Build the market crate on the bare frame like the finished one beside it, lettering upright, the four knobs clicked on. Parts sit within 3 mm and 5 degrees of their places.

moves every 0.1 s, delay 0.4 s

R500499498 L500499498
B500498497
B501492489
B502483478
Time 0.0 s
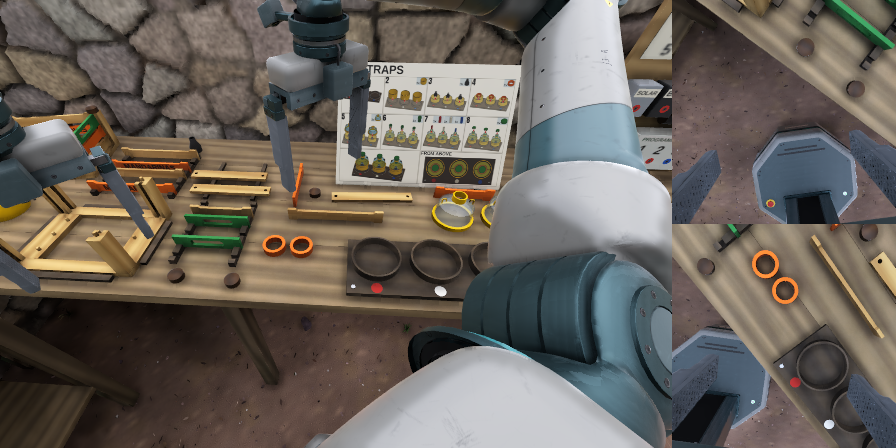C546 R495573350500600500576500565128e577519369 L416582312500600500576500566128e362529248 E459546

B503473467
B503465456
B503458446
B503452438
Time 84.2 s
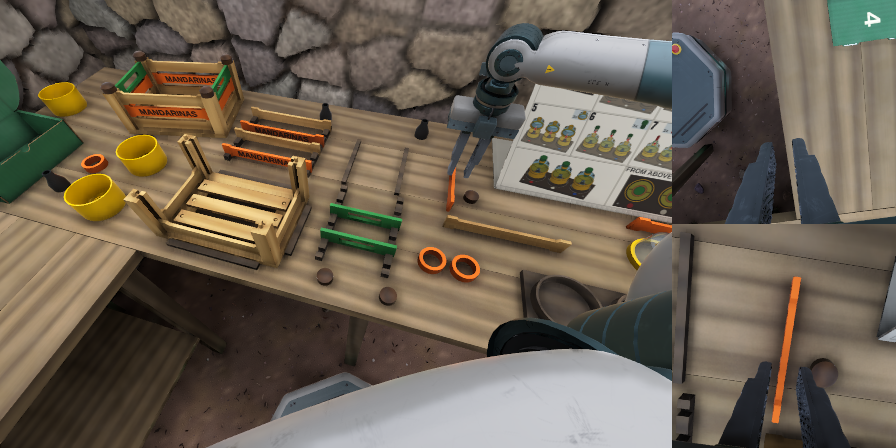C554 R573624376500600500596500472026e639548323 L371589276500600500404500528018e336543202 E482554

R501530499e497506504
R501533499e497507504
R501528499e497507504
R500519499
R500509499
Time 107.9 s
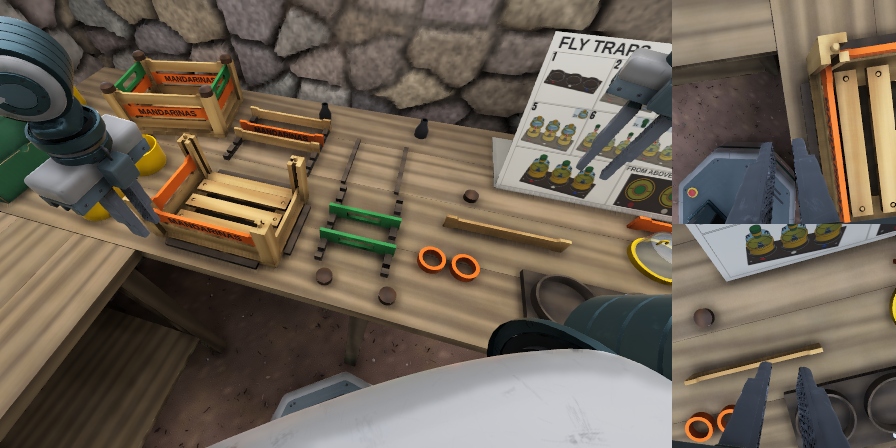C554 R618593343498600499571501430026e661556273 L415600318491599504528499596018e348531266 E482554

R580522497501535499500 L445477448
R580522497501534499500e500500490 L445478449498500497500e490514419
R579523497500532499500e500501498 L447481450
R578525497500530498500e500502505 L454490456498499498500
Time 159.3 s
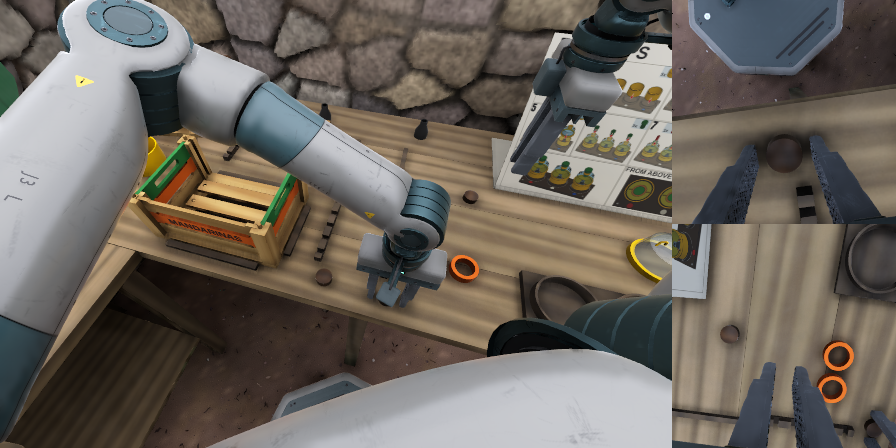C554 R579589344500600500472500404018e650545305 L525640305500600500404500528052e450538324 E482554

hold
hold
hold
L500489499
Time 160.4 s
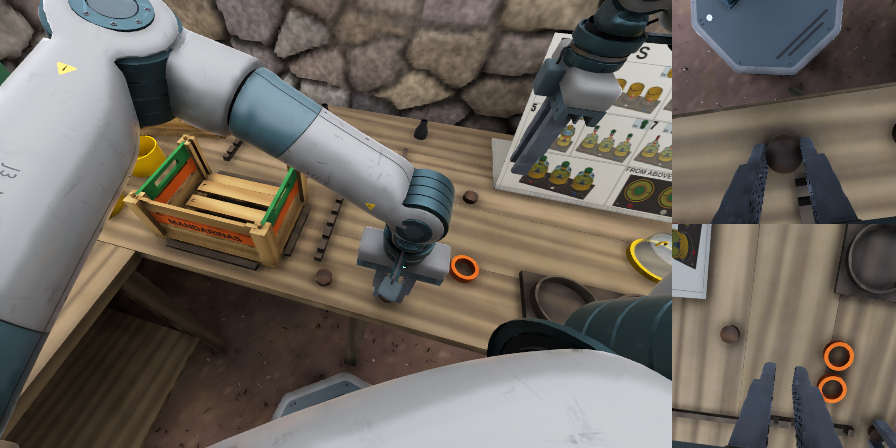C555 R579589344500600500472500404018e650545305 L524631305500600500404500528033e446529322 E482554

L426469521
L422481523
L420488524
L419492524
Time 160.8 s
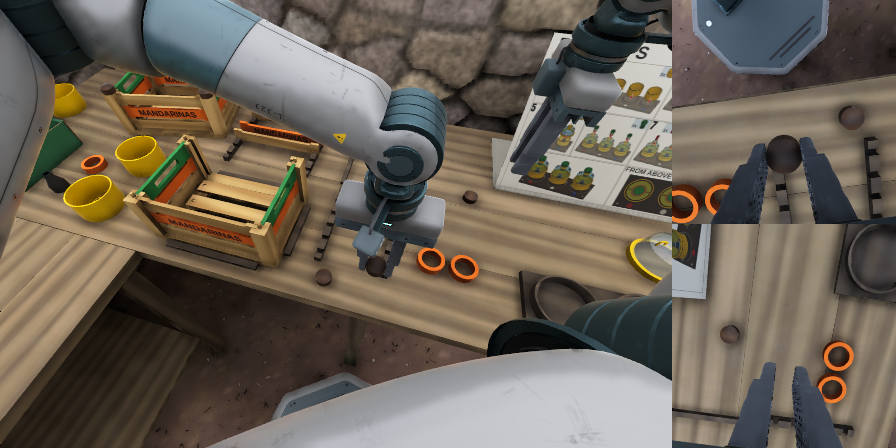C554 R579589344500600500472500404018e650545305 L512608309501600500404500528033e427516318 E482554

L419492523e428504467
L418493523e432505463
L419492524
L419492524
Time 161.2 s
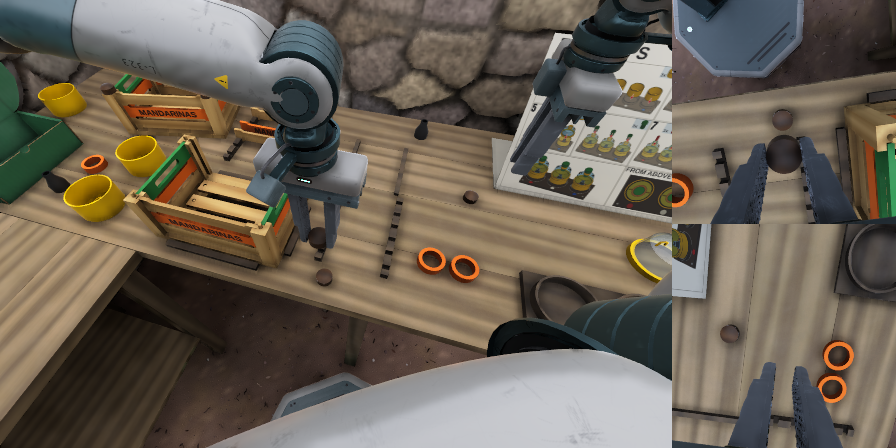C554 R579589344500600500472500404018e650545304 L486602318501600500404501528033e399516310 E482554

L419492524
L419492524
L419492524e459509461
L419493524e465507463
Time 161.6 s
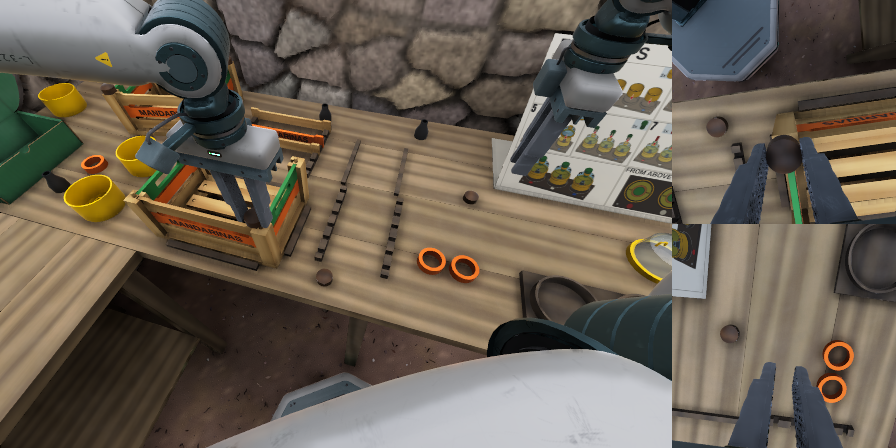C554 R579589344500600500472500404018e650545304 L459599326501600500404501528033e377518297 E482554

L419494524
L422498523
L433507520
R499499499 L447517515
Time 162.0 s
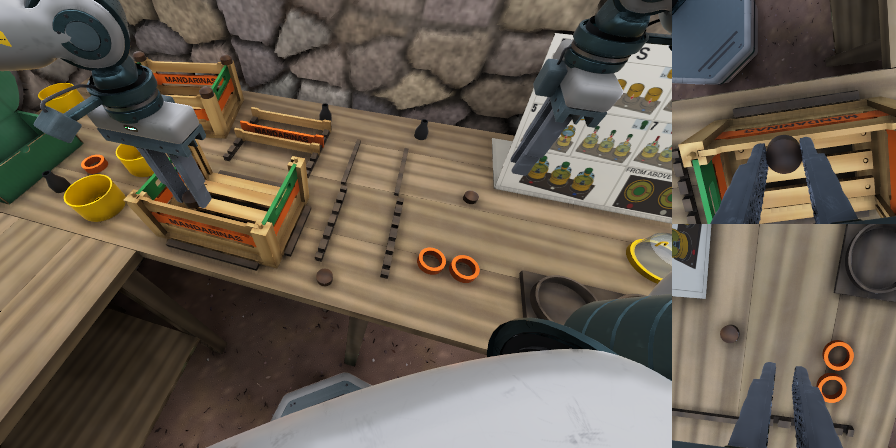C554 R580589344500600500472500404018e651545304 L432597335501600499404501528033e362522283 E482554

L468521509
L484520504
L496512501
hold
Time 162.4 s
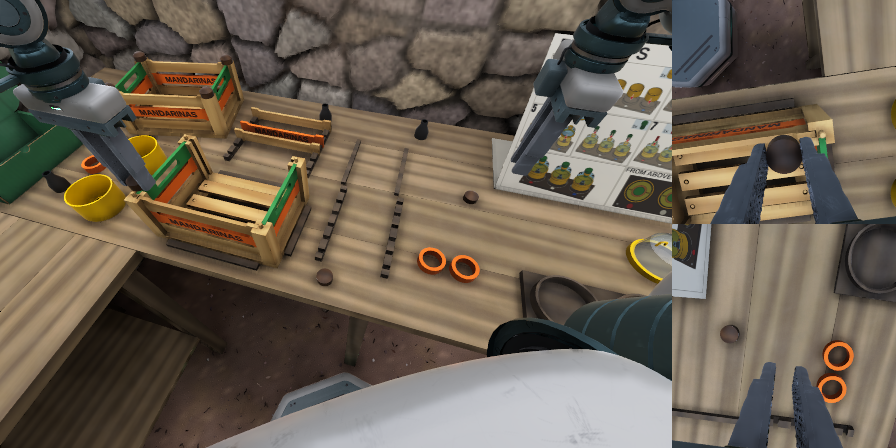C554 R580589345500600500472500404018e651545304 L407597343501600499404501528033e354526275 E482554

hold
hold
hold
L500502499
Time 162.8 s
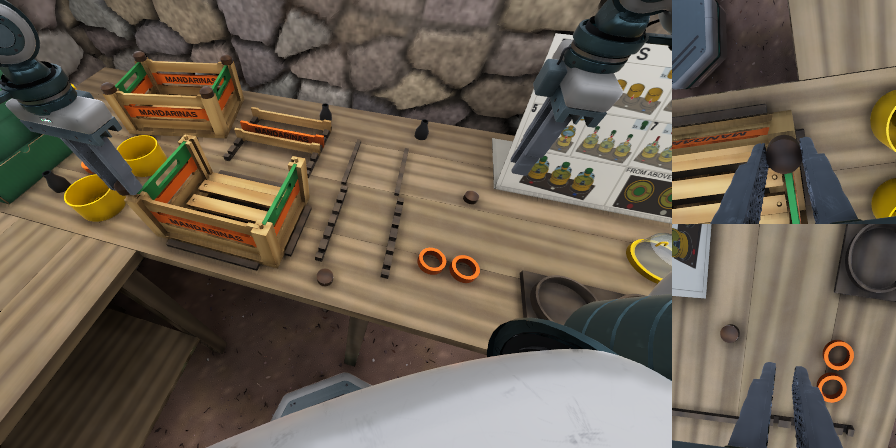C554 R580589345500600500472500404018e651545304 L401604344500600500404500528033e353530274 E482554

L501505499
L500507499
L500508499
L500508499
L500508499
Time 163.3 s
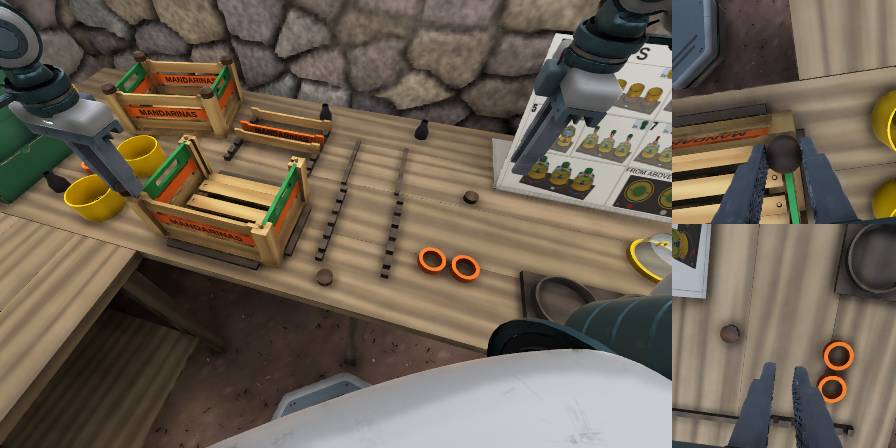C554 R580589345500600500472500404018e651545304 L401604345500600500404500528033e353530274 E482554

hold
L500503498
hold
hold
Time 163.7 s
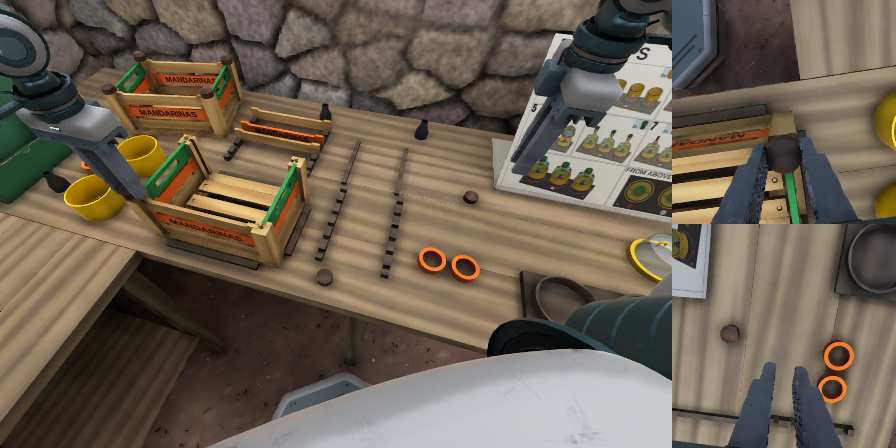C554 R580589345500600500472500404018e651545304 L401607345500600500404500528033e353532275 E482554

L499501499500500500510
hold
L499499499
L500493499
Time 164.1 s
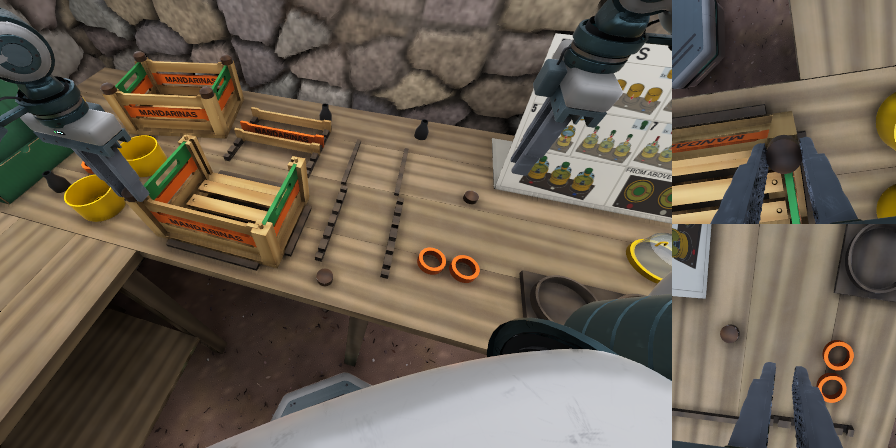C554 R580589345500600500472500404018e651545304 L401608345500600500404500528033e353532275 E482554

L500488498
L500485498
L500485498
hold
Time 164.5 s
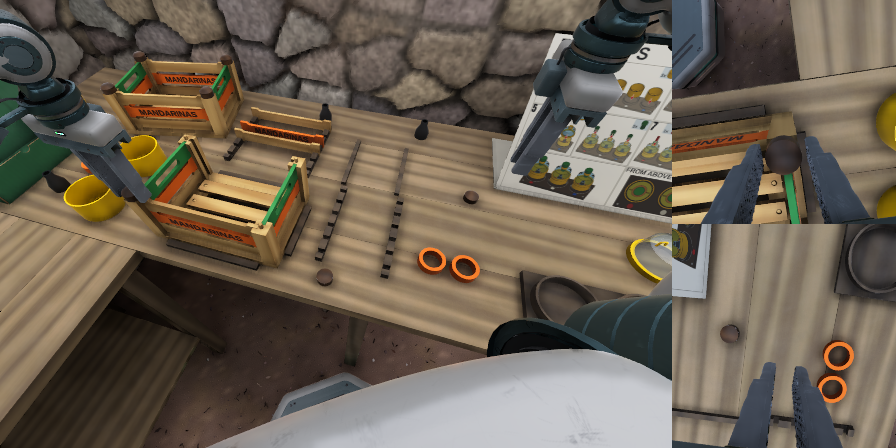C554 R580589345500600500472500404018e651545304 L401608345500600500404500528043e353532275 E482554

L499494499
hold
L499499499500500500467
L500499499
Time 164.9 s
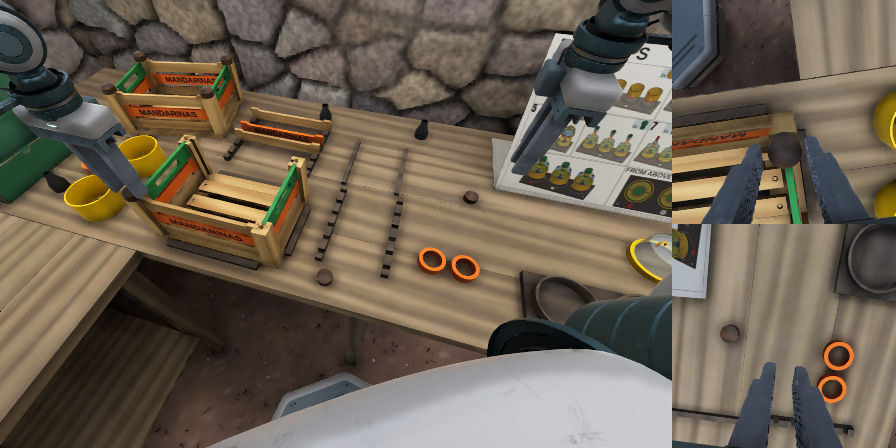C554 R580589345500600500472500404018e651545304 L401604344500600500404500528043e353530274 E482554

hold
hold
L499500499
L499503499
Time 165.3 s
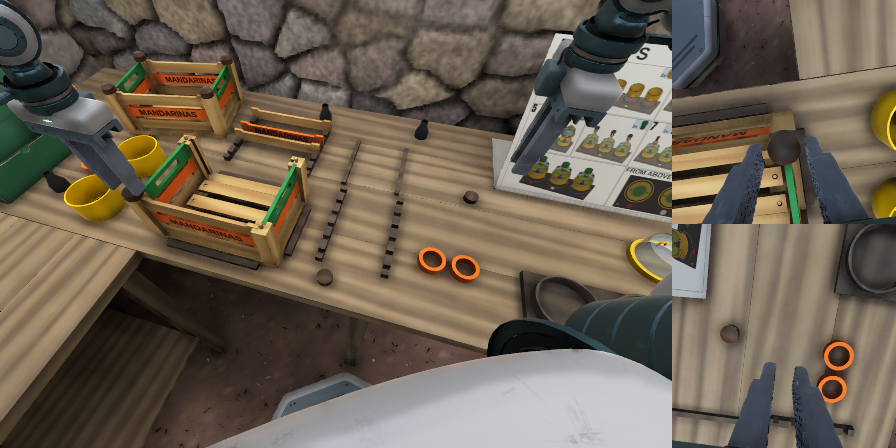C554 R580589345500600500472500404018e651545304 L401603344500600500404500528013e353530274 E482554

L499506499
L500510499e501502502
L500513498
L500515498
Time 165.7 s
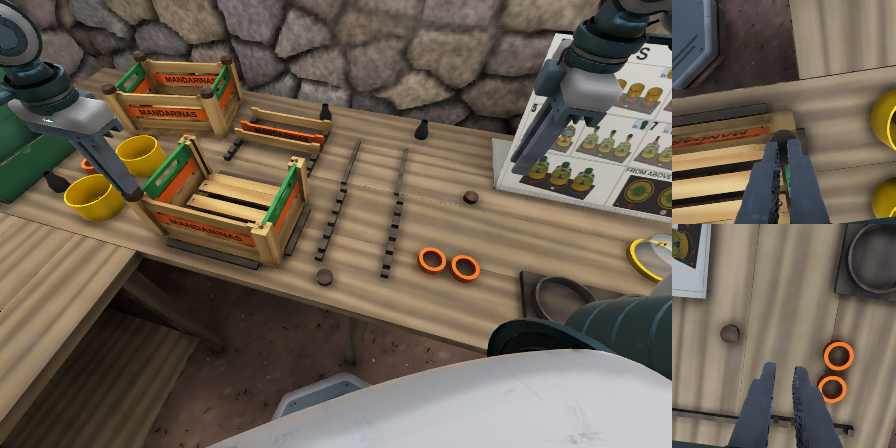C554 R580589345500600500472500404018e651545304 L401603345500600500404500528009e353530275 E482554

L499517498
hold
L499516498
L499511498
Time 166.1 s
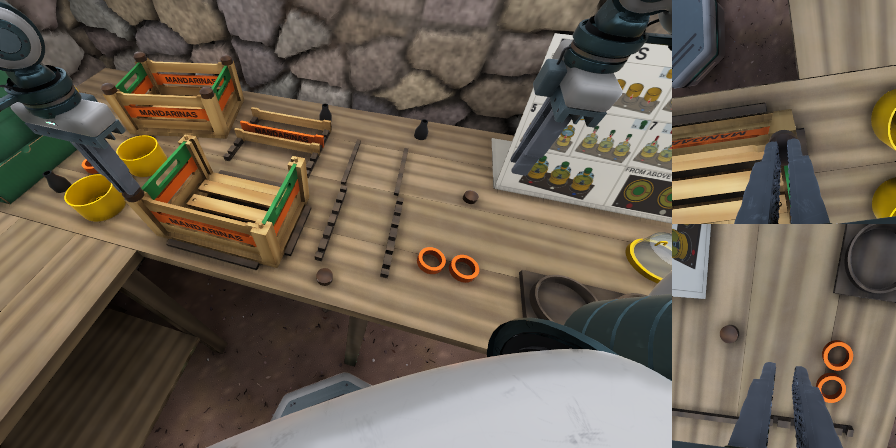C554 R579589345500600500472500404018e650546305 L401604345500600501404499528009e353530275 E482554

L499506498
L500501498
L500498498500500500533
L500497499
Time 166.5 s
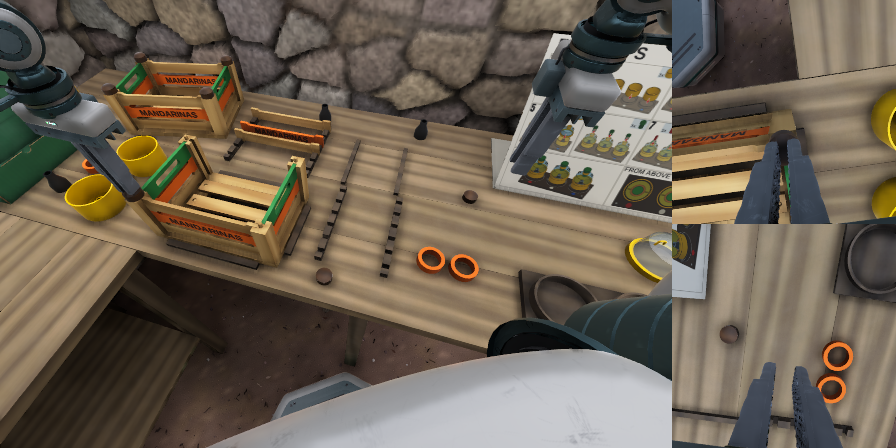C554 R579589345500600500472500404018e650545306 L401604346500600500404500528009e353530276 E482554

hold
hold
L500499498
L499505498
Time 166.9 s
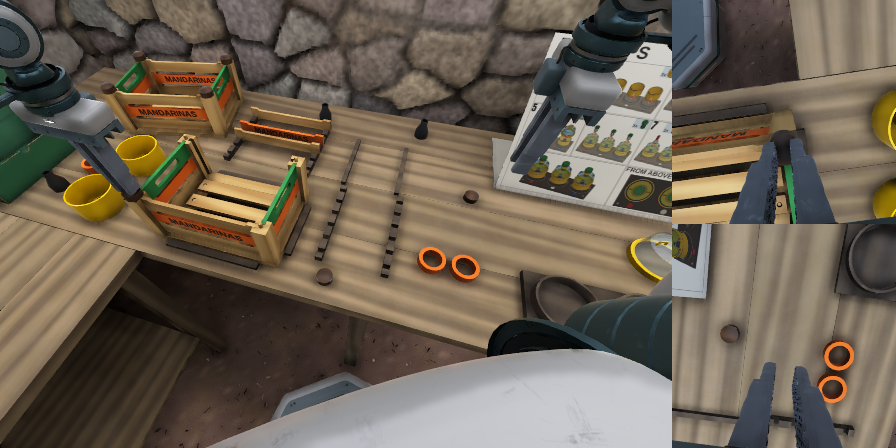C554 R579589345500600500472500404018e651545305 L401604345500600500404500528042e353529275 E482554

L499511498
L499514498
L499511499
L500506499
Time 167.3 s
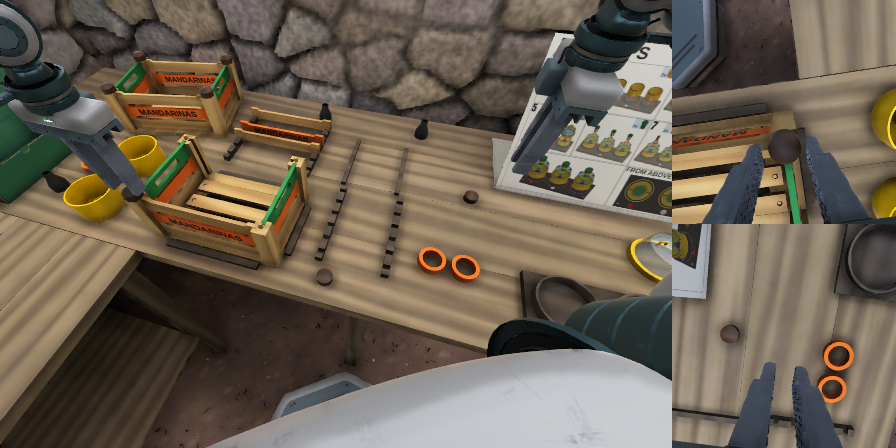C554 R580589345500600500472500404018e651545304 L401603345500600500404500528042e353529275 E482554

L500503499
hold
hold
hold
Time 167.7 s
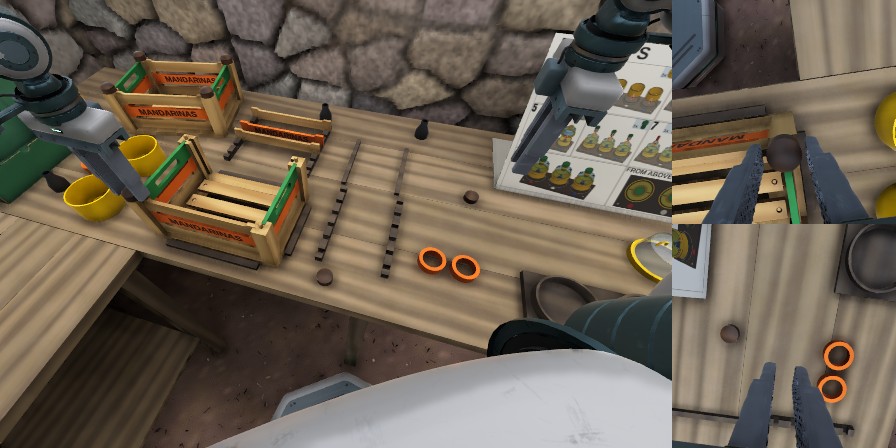C554 R580589345500600500472500404018e651545304 L401607345500600500404500528042e353531275 E482554

L500499499500500500497
hold
L500499499500500500497
hold
L499499498500500500497
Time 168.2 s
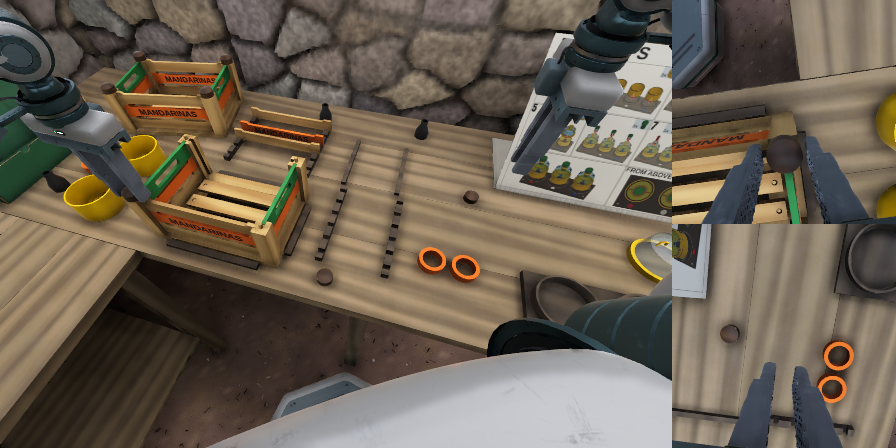C554 R580589345500600500472500404018e651545304 L401608345500600500404500528042e353531275 E482554

hold
hold
hold
hold
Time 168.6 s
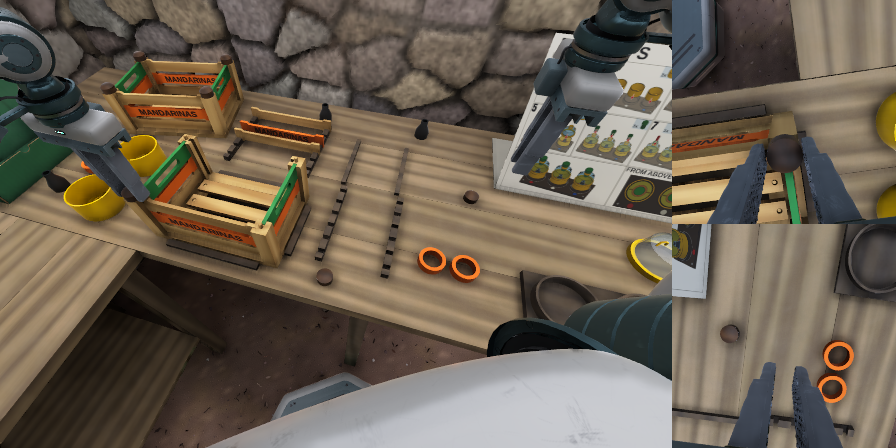C554 R580589345500600500472500404018e651545304 L401608345499600500404500528034e353531275 E482554

L500498499
L500497499
L500495499
L500494499
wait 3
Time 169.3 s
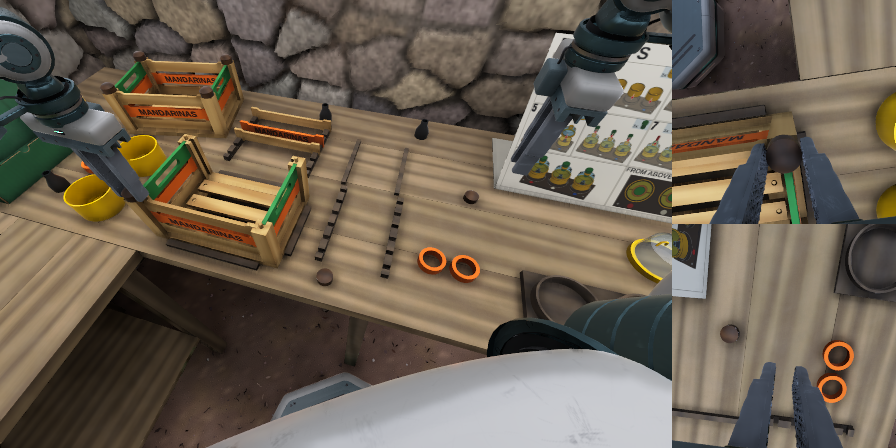C554 R580589345500600500472500404018e651545304 L401608344500600500404500528034e353531275 E482554

hold
L499499499500500500512
hold
hold
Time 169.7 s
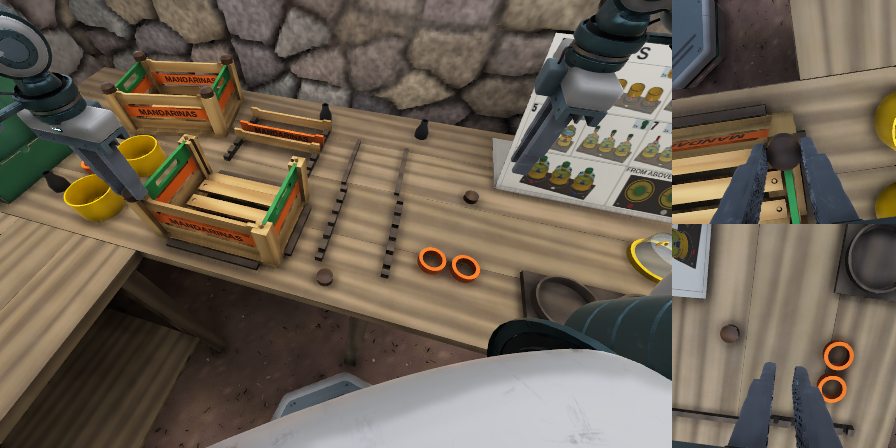C554 R580589345500600500472500404018e651545304 L401606345500600500404500528034e353531275 E482554

hold
L500498498
L499489498
L498478494
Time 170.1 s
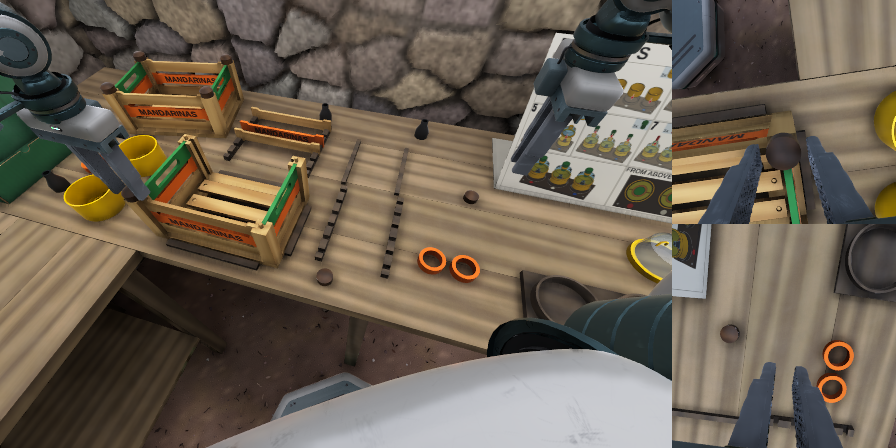C554 R580589345500600500472500404018e651545304 L401606345500600500404500528046e353531275 E482554

L490467478
L482463459
L473467440e473488443
L469474430e471493433
L467480425
L466484424
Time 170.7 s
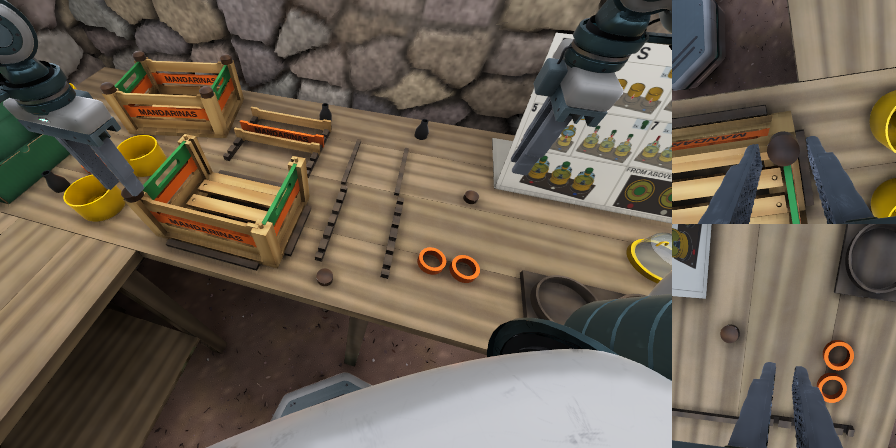C555 R579589344500600500472500404018e650545304 L400599341499600500404500528046e350527268 E482554

L466485424
L466486424
L467486424
L468489426
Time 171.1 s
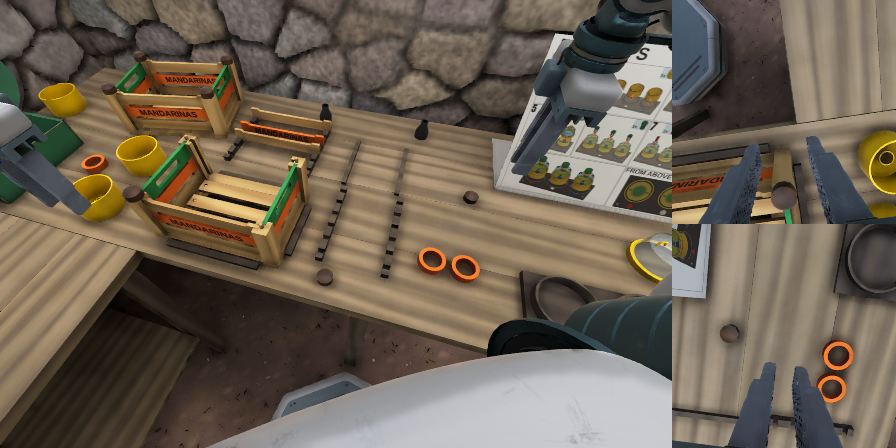C554 R580589345500600500472500404018e651545305 L390590319499600501404499528046e341527245 E482554

L472497434
L477506446
L484512464499500500500
L491514480
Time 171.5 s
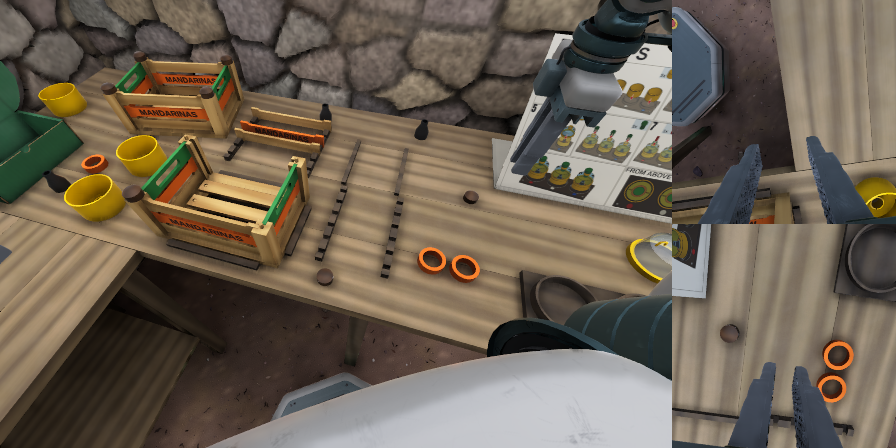C554 R580589345500600500472500404018e651545305 L380586297500600501404499528046e336532224 E482554

L497510492
hold
hold
hold
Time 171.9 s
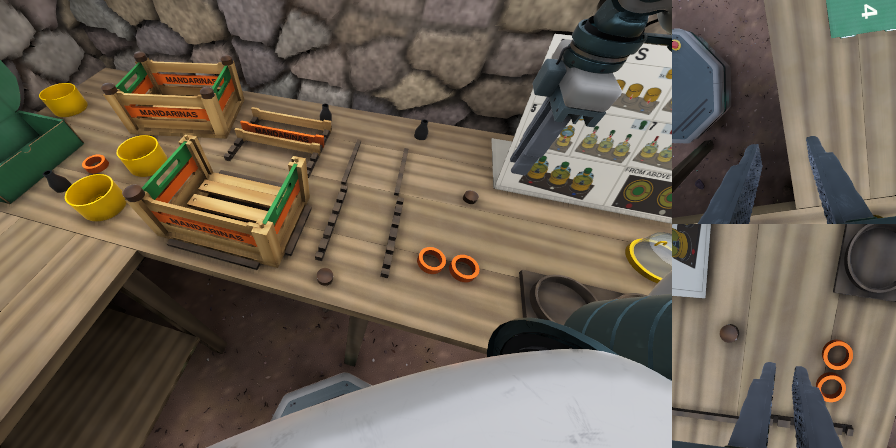C554 R579589345500600500472500404018e651545305 L371587278500600501404500528046e336541204 E482554

L500499498
hold
B498496500
B491486500
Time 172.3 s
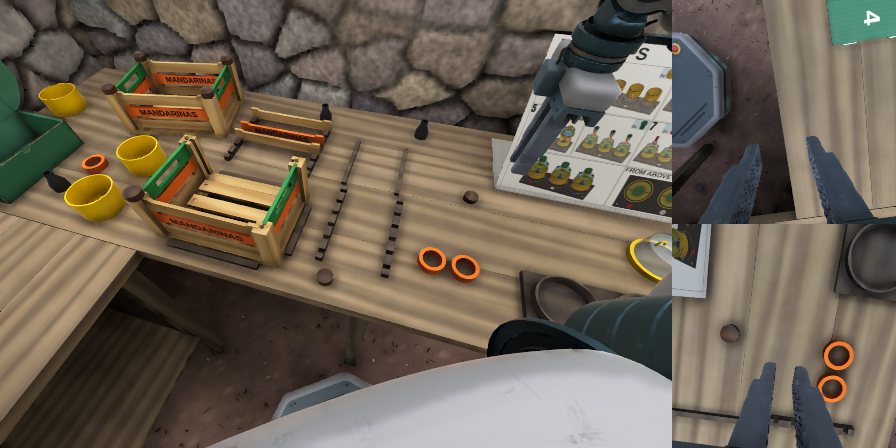C554 R579589345500600500472500404018e651545305 L371590276500600500404500528046e336543201 E482554

B483473501
B477463501
B476460500
B479466500
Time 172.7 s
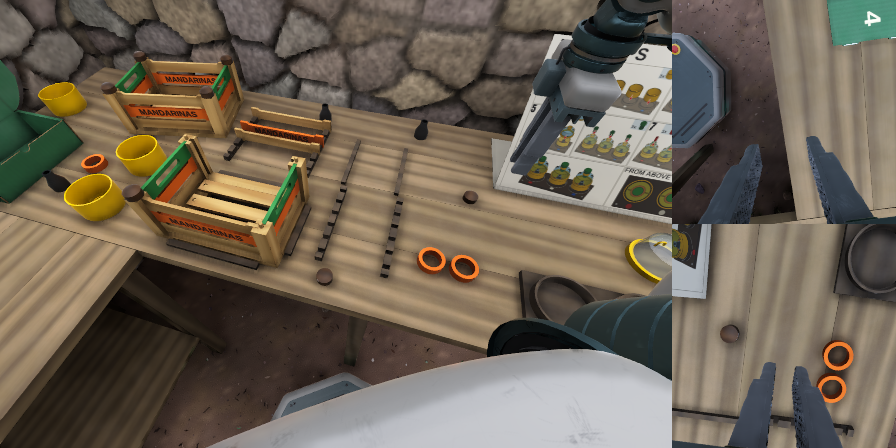C554 R580589345501600500472500404018e652545305 L371590276500600500404500528046e338543201 E482554

B487480500
hold
hold
hold
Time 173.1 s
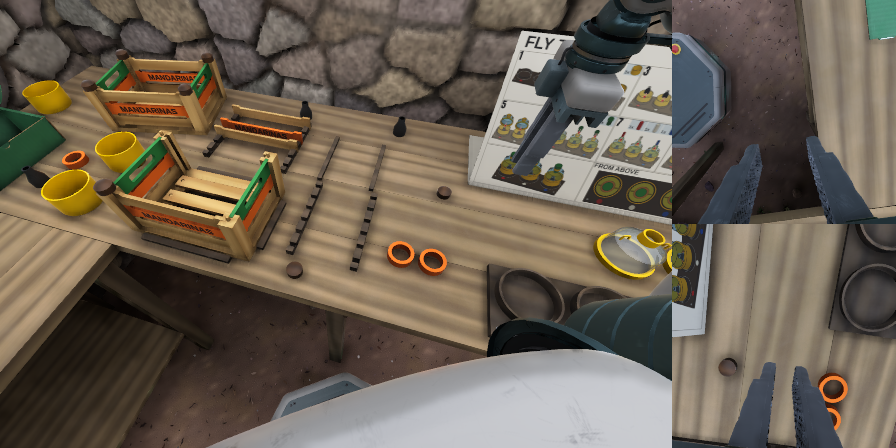C554 R579590345500600501472500404018e649546305 L370589276499600500404499528046e334543202 E481554

hold
hold
hold
hold
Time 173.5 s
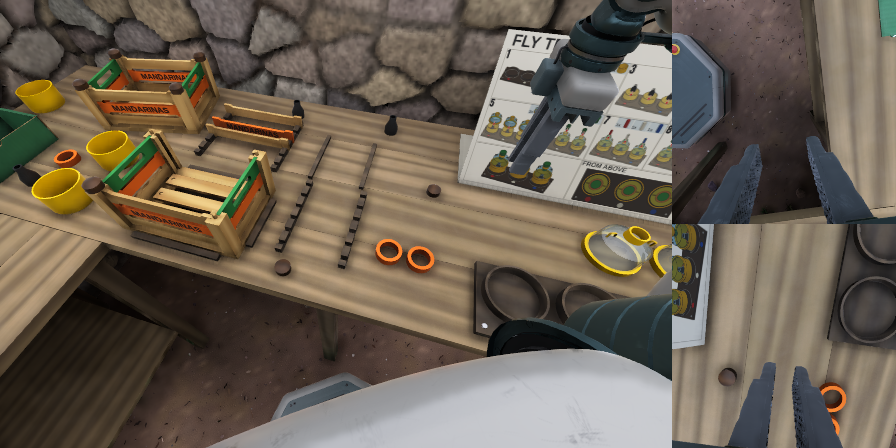C554 R579589345501600500472500404018e652545305 L370590276500600500404500528046e337543201 E482554

hold
hold
hold
hold
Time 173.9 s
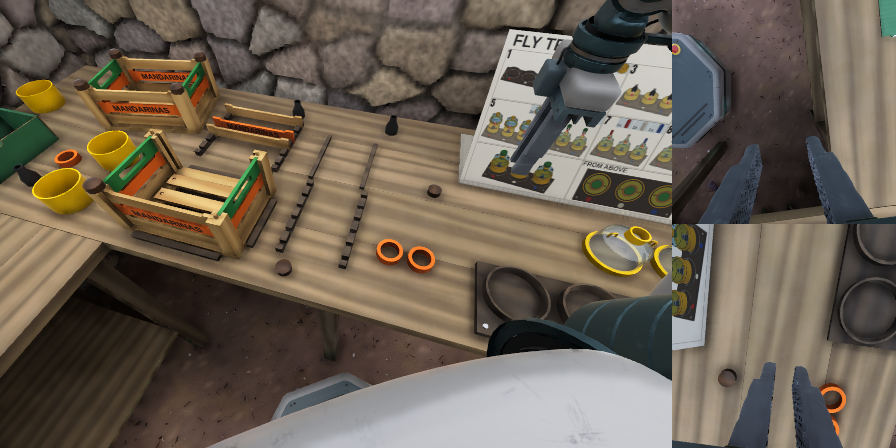C554 R579589345500600500472500404018e650545305 L370589276500600500404500528046e335543201 E481554

hold
R507491499500500500532
R516485500500501500500
R538487500500502500500
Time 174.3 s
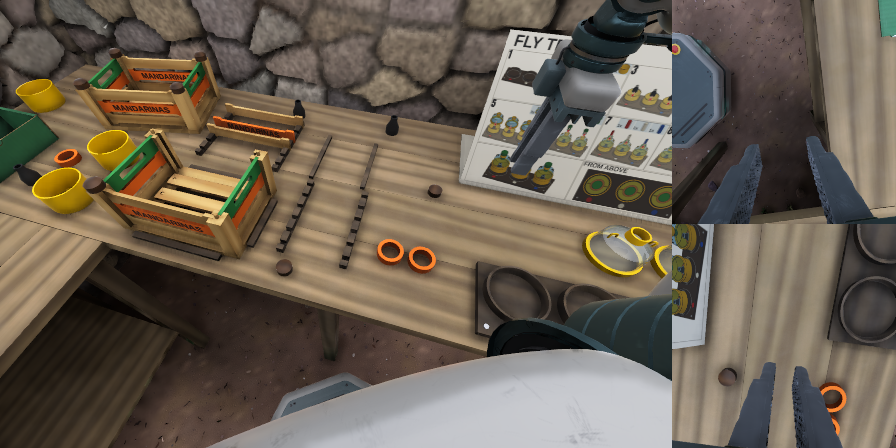C554 R579589345500600500472500404018e651545305 L370590276500600500404500528046e336543201 E482554

R559496500500503500500
R575507500500503500500
R582515501500504500500
R583519501500504499500e515519446
